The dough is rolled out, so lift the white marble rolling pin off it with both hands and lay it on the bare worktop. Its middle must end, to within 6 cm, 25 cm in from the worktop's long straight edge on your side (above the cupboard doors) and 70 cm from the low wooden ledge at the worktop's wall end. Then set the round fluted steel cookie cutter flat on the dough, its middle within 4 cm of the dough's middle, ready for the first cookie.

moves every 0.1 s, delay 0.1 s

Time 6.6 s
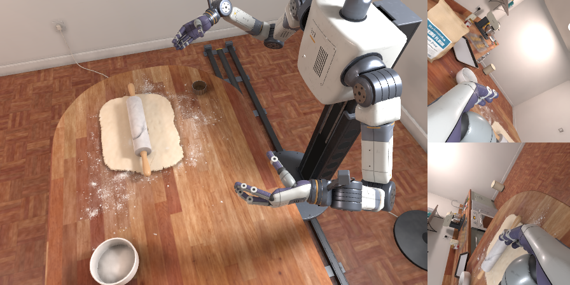C554 R477680504485497401408537513096t515488623i521606624m504606625r487607622l472604602e575720563 L528663346430497571571487569096t515512623i521394624m504394625r487393622l472396602e631720358

hold
R500499499499500500500
R499496497496500499500
R498491494491499497500e496499500
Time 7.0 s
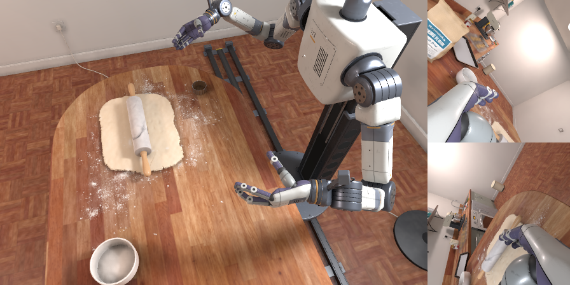C554 R477680504485496401408537513096t515488623i521606624m504606625r487607622l472604602e575720563 L528663346430497571571487569096t515512623i521394624m504394625r487393622l472396602e631720358

R497484491485498495500e493498501
R495478488480497493500e491498500
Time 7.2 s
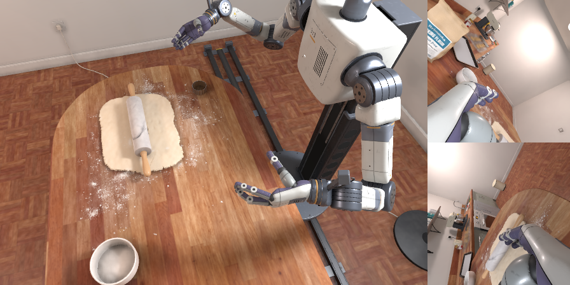C554 R477678503485491402409540510096t515488623i521606624m504606625r487607622l472604602e574720562 L528663346430497571571487569096t515512623i521394624m504394625r487393622l472396602e631720358

R494473487474496491500e488499498
R492468487468495487500e487498498
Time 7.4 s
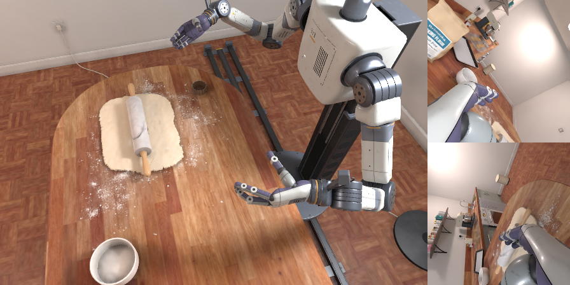C554 R476671500487473405411546499096t515488623i521606624m504606625r487607622l472604602e571719562 L528663346430497571571487569096t515512623i521394624m504394625r487393622l472396602e631720358

R490465488463493483500e484498497
R488464491460492479500e482497496
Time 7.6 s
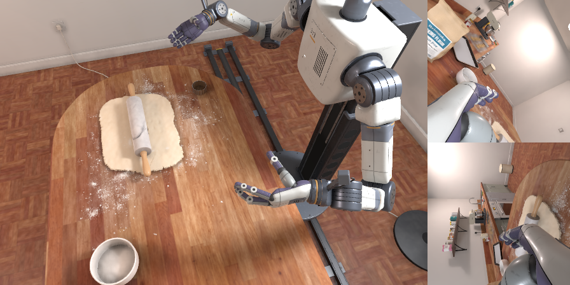C554 R474663497487451414417553483096t515488623i521606624m504606625r487607622l472604602e567719562 L528663346430497571571487569096t515512623i521394624m504394625r487393622l472396602e631720358

R484466495456490475500e481496496
R480469498454488472500e480495497
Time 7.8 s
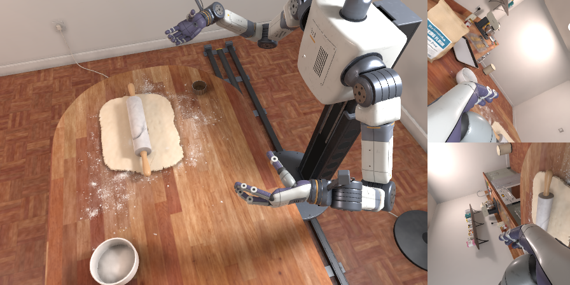C554 R471654496482429432428556460096t515488623i521606624m504606625r487607622l472604602e563718561 L528663346430497571571487569096t515512623i521394624m504394625r487393622l472396602e631720358

R474475500452485468500e478493497
R469484501451484464500e477492496
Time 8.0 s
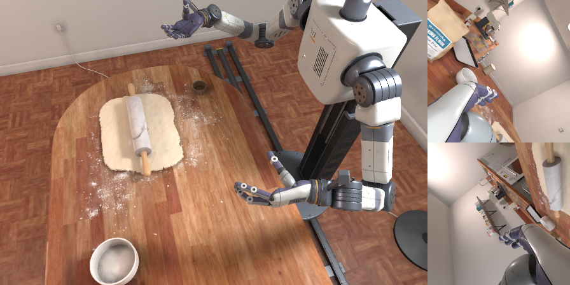C554 R466647497471414457444551435096t515488623i521606624m504606625r487607622l472604602e558717560 L528663346430497571571487569096t515512623i521394624m504394625r487393622l472396602e631721358

R464494501450483461500e478491496
R462504499450482459500
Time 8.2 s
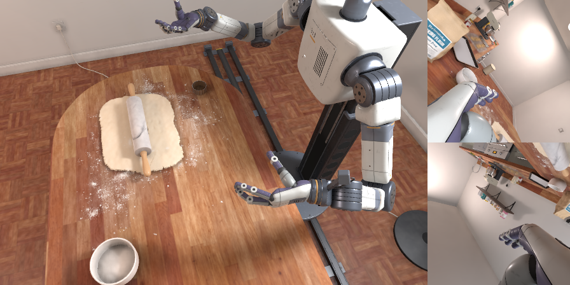C554 R460644498457413478461540417096t515488623i521606624m504606625r487607622l472604602e556716560 L528663346430497571571487569096t515512623i521394624m504394625r487393622l472396602e631720358

R461515496451482457500
R462525492452484456500
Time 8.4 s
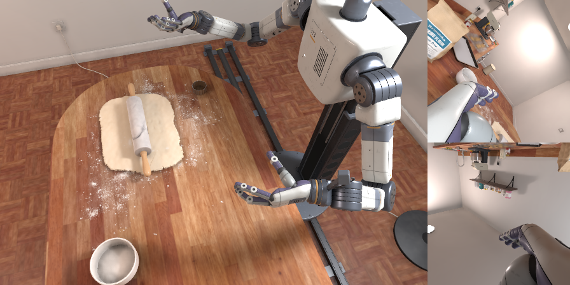C554 R451645499434425502481514403096t515488623i521606624m504606625r487607622l472604602e551714559 L528663346430497571571487569096t515512623i521394624m504394625r487393622l472396602e631720358

R465534489453486455500e479487499
R470541486456489456500e480486500
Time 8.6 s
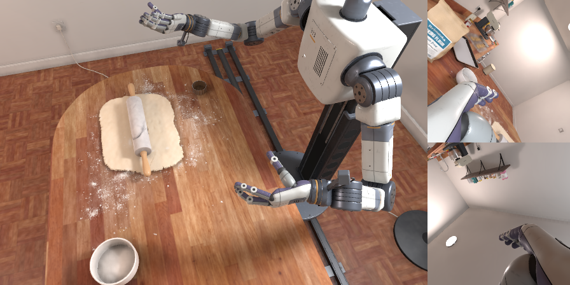C554 R441651498413453515493482402096t515488623i521606624m504606625r487607622l472604602e546712558 L528663346430497571571487569096t515512623i521394624m504394625r487393622l472396602e631720358

R477545484459492457500e482486500
R483546483462495459500e483486499
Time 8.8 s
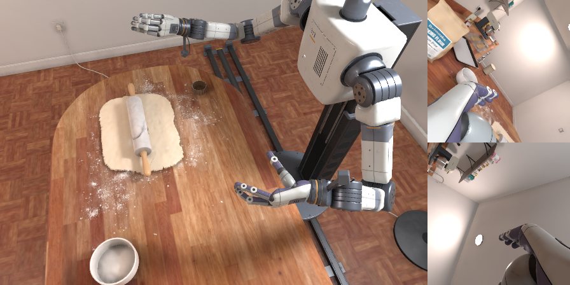C554 R434662495402489516490453412096t515488623i521606624m504606625r487607622l472604602e542709558 L528663346430497571571486569096t515512623i521394624m504394625r487393622l472396602e631721358

R489546484465499461500e484486500
R494545485469502463500e486486500
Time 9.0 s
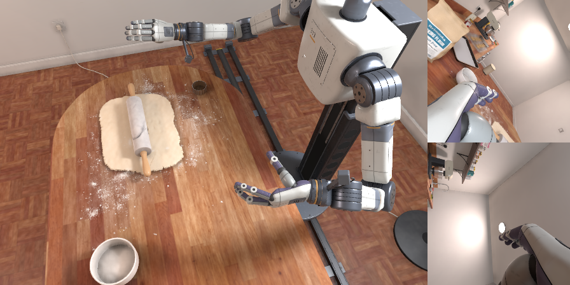C554 R430673492403523511477435428096t515488623i521606624m504606625r487607622l472604602e538706557 L528663346430497571571487569096t515512623i521394624m504394625r487393622l472396602e631720358

R499543487473503466500e488487500
R503538490477505469500e489489500
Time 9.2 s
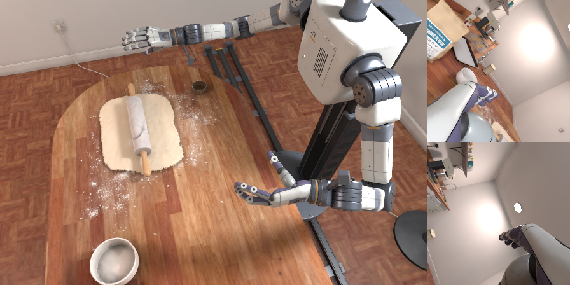C554 R429684488414550503457429445096t515488623i521606624m504606625r487607622l472604602e535703557 L528663346430497571571487569096t515512623i521394624m504394625r487393622l472396602e631720358

R505532493482506473500e491491500
R505526494486506478500e492491499
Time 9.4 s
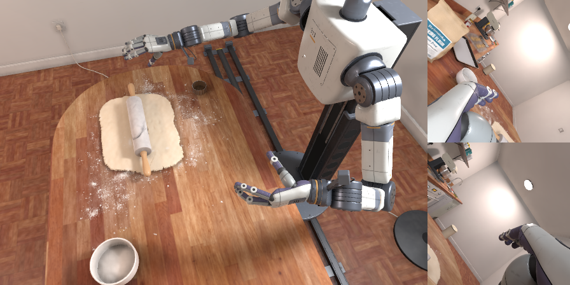C554 R430693485427568495439432459096t515488623i521606624m504606625r487607622l472604602e533701557 L528663346430497571571487569096t515512623i521394624m504394625r487393622l472396602e631721358

R505520495489506483500e494493500
R504514497492505488500e496495500
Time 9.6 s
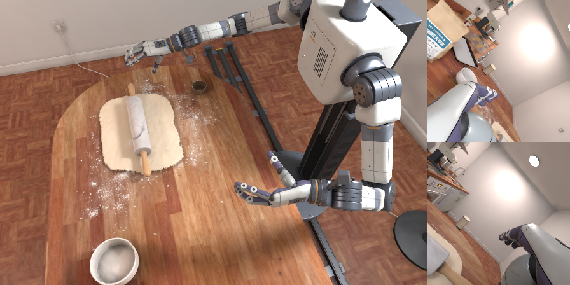C554 R432700484442580489425441471096t515488623i521606624m504606625r487607622l472604602e531699557 L528663346430497571571487569096t515512623i521394624m504394625r487393622l472396602e631720358

R503509499496503492500e498497500
R501503500e499498500
